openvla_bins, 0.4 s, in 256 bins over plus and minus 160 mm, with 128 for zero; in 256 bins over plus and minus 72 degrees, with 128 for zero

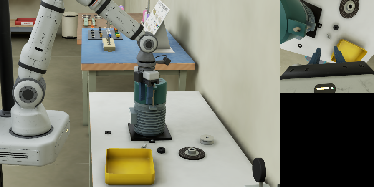R 20 22 1799, -3 95 33, 52 29 -80, 40. Base. Camera 1531, 3 -95 -32

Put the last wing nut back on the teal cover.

125 203 147 129 90 115 93 128 128 128
